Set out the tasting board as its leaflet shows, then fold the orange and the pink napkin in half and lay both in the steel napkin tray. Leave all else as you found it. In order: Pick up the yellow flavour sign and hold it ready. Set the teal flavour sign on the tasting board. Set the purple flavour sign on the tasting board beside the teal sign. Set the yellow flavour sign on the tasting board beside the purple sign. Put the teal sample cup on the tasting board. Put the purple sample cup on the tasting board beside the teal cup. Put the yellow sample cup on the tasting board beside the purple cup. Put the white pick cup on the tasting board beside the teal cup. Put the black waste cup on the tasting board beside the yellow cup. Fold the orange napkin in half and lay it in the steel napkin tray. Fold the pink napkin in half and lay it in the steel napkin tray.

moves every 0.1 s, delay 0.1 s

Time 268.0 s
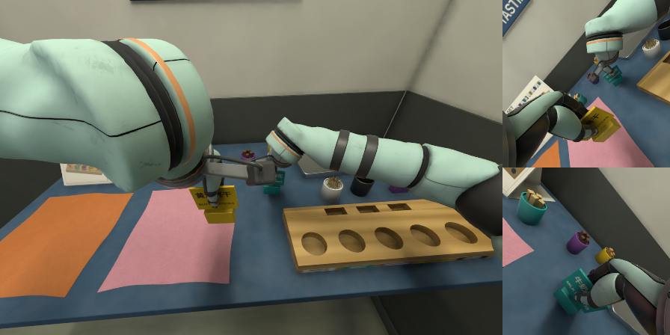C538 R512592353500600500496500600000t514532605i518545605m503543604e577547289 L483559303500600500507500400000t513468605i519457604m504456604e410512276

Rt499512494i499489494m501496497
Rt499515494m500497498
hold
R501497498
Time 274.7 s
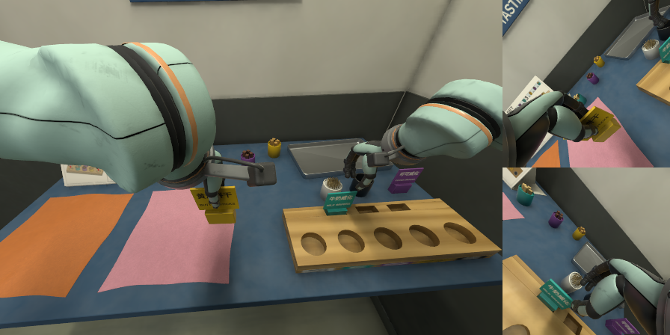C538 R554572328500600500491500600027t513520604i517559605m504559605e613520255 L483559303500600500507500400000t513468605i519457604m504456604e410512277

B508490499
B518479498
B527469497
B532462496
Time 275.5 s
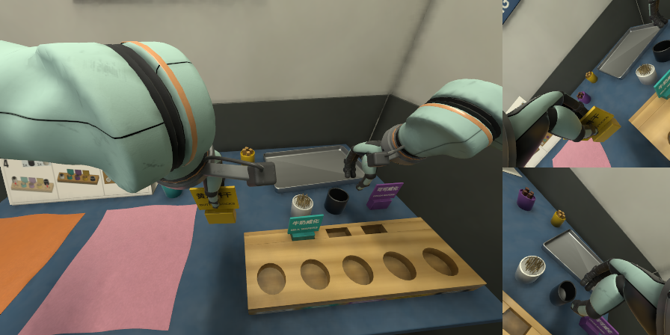C538 R554572327499600499491501600027t513520604i517559605m504559605e611520254 L482559302499600500507500400000t513468605i519457604m504456604e408512275

hold
hold
hold
hold
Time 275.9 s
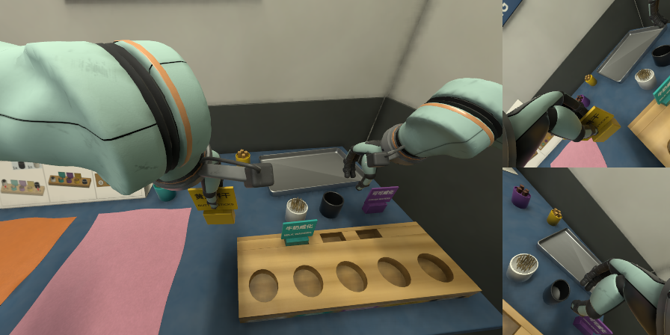C537 R554571327500600500491500600027t513520604i517559605m504559605e613520256 L483559303500600500507500400000t513468605i519457604m504456604e410512277

hold
hold
hold
hold
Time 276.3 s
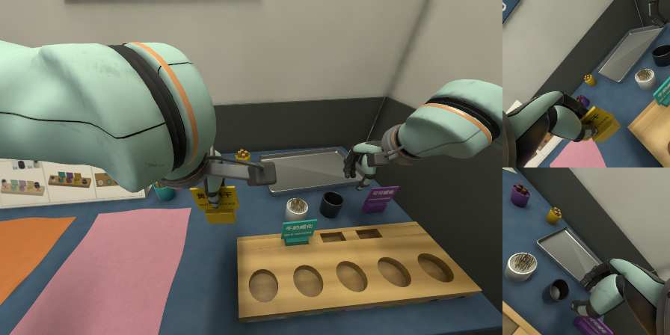C538 R554572328500600500491500600027t513520604i517559605m504559605e612520255 L483559303500600500507500400000t513468605i519457604m504456604e409512277

hold
hold
R512500503
R525500507
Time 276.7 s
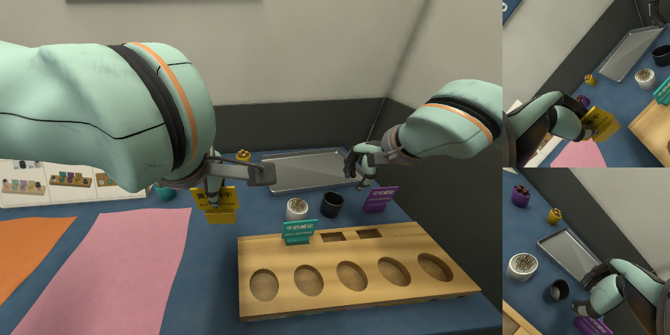C538 R556572328500600500491500600027t513520604i517559605m504559605e614521254 L483559303500600500507500400000t513468605i519457604m504456604e410512277

R536501509
R541503511
R541506511
R536508509
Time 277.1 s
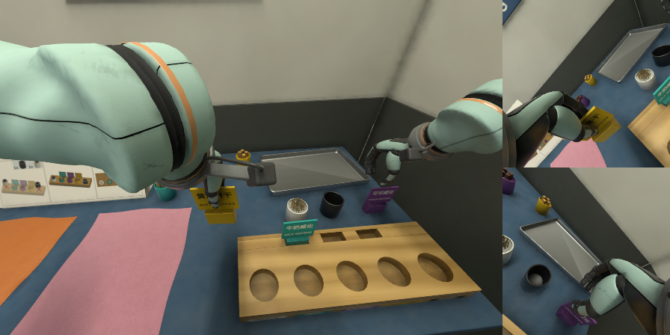C538 R573574334500600499491501600027t513520604i517559605m504559605e619525249 L483559303500600500507500400000t513468605i519457604m504456604e409512277

R524510506
R513511503
R506506501
hold
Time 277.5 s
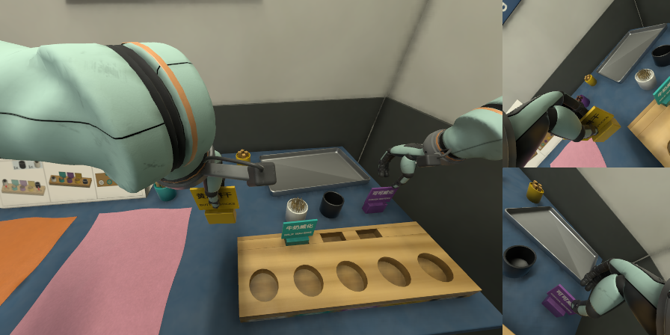C538 R581579336500600500491500600027t513520604i517559605m504559605e620528248 L483559303500600500507500400000t513468605i519457604m504456604e409512277

hold
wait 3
R498498499
hold
R498498499
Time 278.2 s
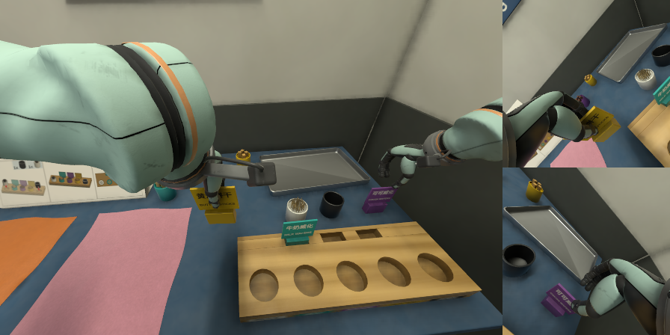C538 R581579336500600500491500600027t513520604i517559605m504559605e620527248 L483559303500600500507500400000t513468605i519457604m504456604e409512277

hold
hold
R500508498
R500517498501499500500
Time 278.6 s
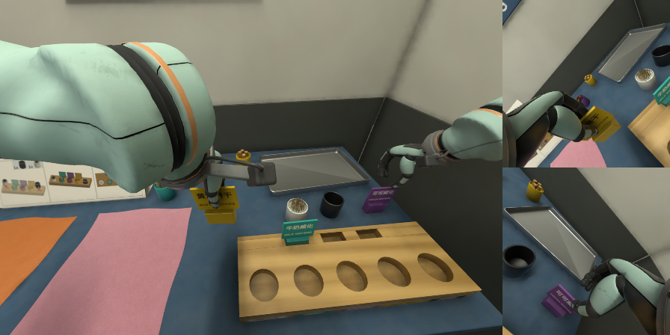C538 R581580336500600500491500600027t513520604i517559605m504559605e620528248 L483559303500600500507500400000t513469605i519457604m504456604e410512277

R499521498
R499521499
R499518499
R499513499e498503506
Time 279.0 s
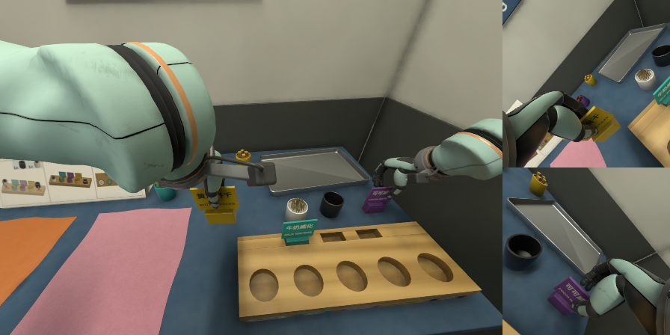C538 R581589336500600500491500600027t513520604i517559605m504559605e621531249 L483559303500600500507500400000t513468605i519457604m504456604e409512277

R499506499e497499505
hold
hold
R500498499
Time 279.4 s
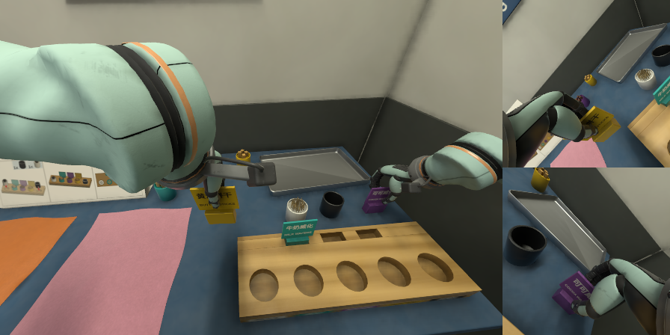C538 R581592336500600500490500600027t513520604i517559605m504559605e620530250 L483559303500600500507500400000t513468605i519457604m504456604e409512277

hold
hold
Rt501511501i501491501m499490501
Rt502515500m500489500
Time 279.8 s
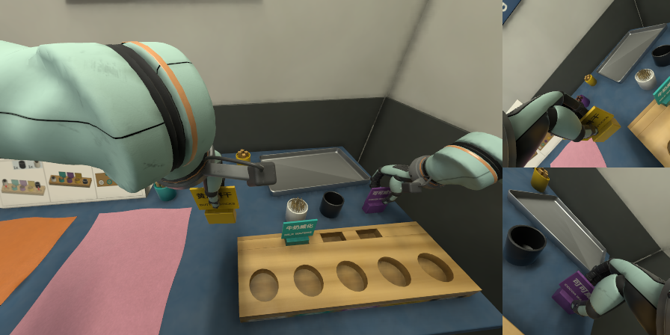C538 R581592336500600500490500600018t513524605i518556606m503555606e620530250 L483559303500600500507500400000t513468605i519457604m504456604e409512277

Ri500491500m500488499
Ri499490498m500492498
hold
Rt499503499m500495498
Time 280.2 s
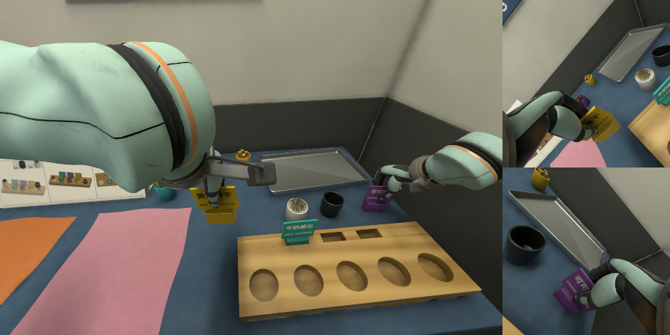C538 R581592336500600500490500600001t514532605i518547605m503546605e620530250 L483559303500600500507500400000t513468605i519457604m504456604e409512277

Rt499505499i500493498m501495498
Rt499507498i500491497m501495497
Rt499509497i499489496m501495497
Rt499512496i499489495
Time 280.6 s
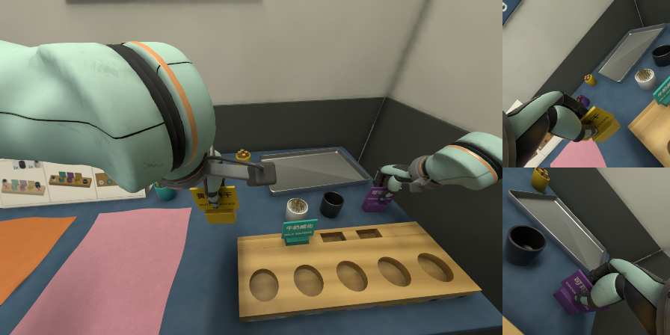C538 R581592336500600500490500600000t514531605i518544605m504543604e620530250 L483559303500600500507500400000t513468605i519457604m504456604e409512277

Rt499515495
hold
R499497498
R498488498
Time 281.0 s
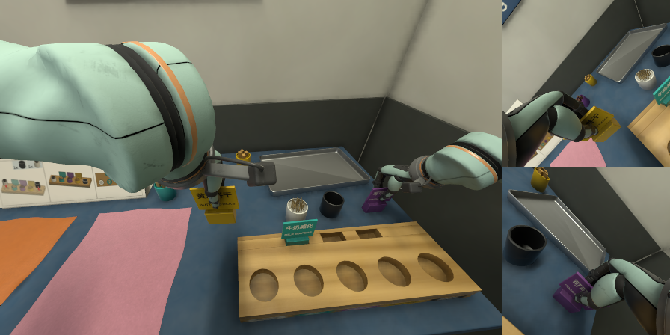C538 R581592336500600500490500600000t513531605i519543604m504544604e621530250 L483559303500600500507500400000t513468605i519457604m504456604e409512277

R494478496
R482475488
R470475480
R462480476
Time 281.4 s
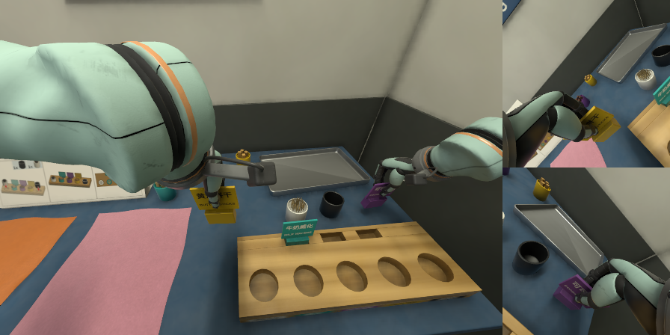C538 R571581330500600501491499600000t513531605i519542604m504544604e620527248 L483559303500600500507500400000t513468605i519457604m504456604e409512277

R458486473
R457490472
R457494472
R459497473
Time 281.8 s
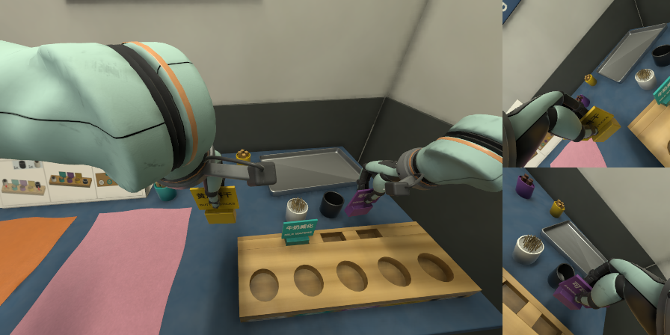C538 R555578319500600501491499600000t513531605i519542604m504544604e617524251 L483559303500600500507500400000t513468605i519457604m504456604e410512277

R463500476e484490517
R472504482
R482507488
R491504493
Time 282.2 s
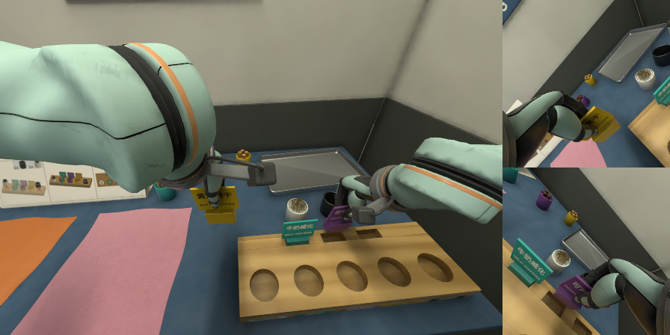C538 R543581311500600501491499600000t513531605i519542604m504544604e612521257 L483559303500600500507500400000t513469605i519457604m504456604e410512277

hold
hold
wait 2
R500499499
hold
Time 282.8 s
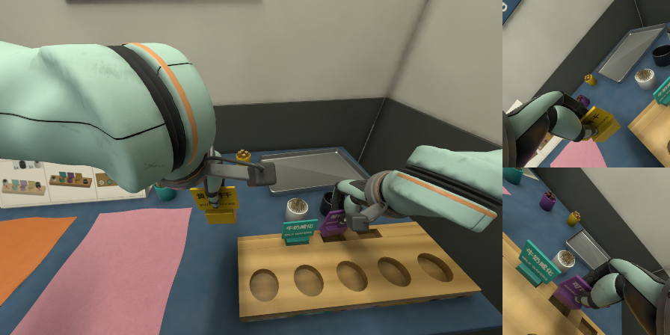C538 R542581310500600500490500600000t513531605i519542604m504544604e612521257 L483559303500600500507500400000t513469605i519457604m504456604e410512277

hold
hold
R500499499498502500500
R500499499495504499500
R500499500493505498500
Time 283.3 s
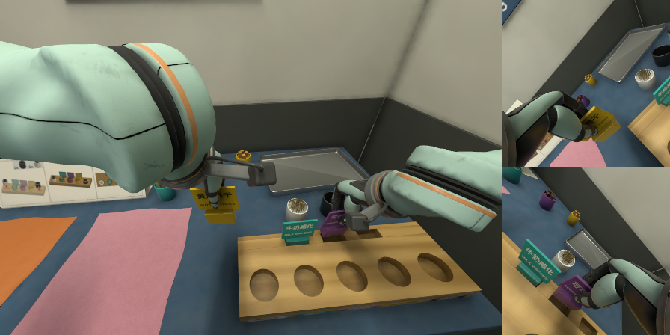C538 R543582310500600497494503600000t513531605i519542604m504544604e611520258 L483559303500600500507500400000t513469605i519457604m504456604e410512277

R500500500492506497500
R500501500494505497500
R499502499
R500503498
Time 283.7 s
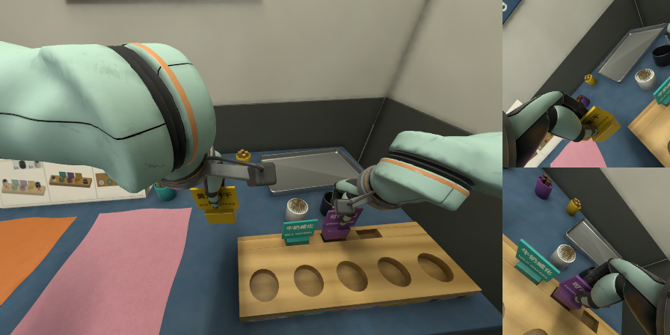C538 R543583310503599488500512599000t513531605i519542604m504544604e608519261 L483559303500600500507500400000t513468605i519457604m504456604e410512277

R500504498
R500504499
R499504499
R499504499
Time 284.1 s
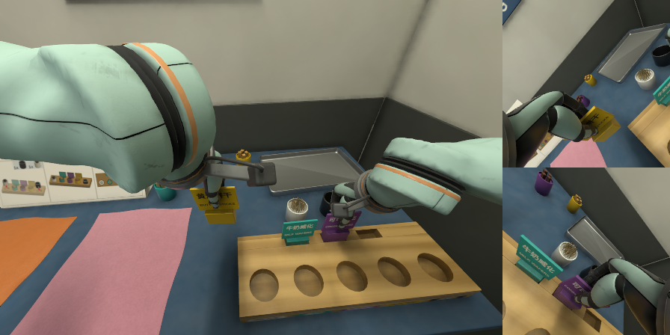C538 R543585310503599488500512599000t513531605i519542604m504544604e608520262 L483559303500600500507500400000t513468605i519457604m504456604e410512277

R500504499
R500504499
R500504499
R499503499
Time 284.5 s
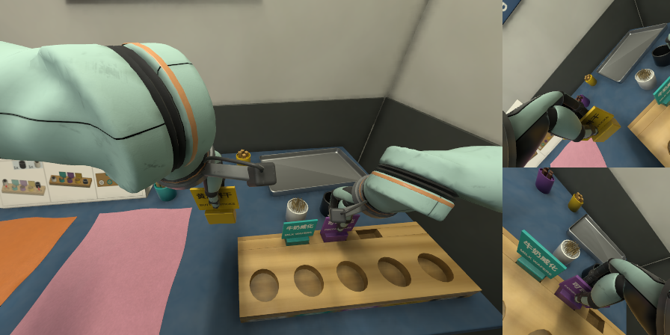C538 R543588310503599488500512599000t513531605i519542604m504544604e608521262 L483559303500600500507500400000t513469605i519457604m504456604e410512277

R499501499
hold
Rt499506497i497502500m498500500
Rt499509496i497503500
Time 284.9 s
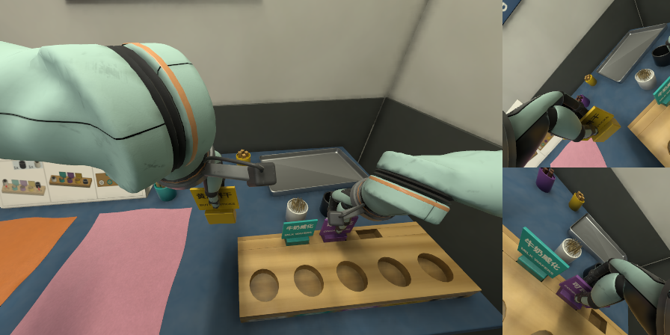C538 R543588310503599488500512599000t512531605i519542604m504544604e608522263 L483559303500600500507500400000t513469605i519457604m504456604e410512277

Rt500508497i499502500m499499500
Rt500502500i501499500
Rt501498501i502497500m502499499
Rt501498501i501498500
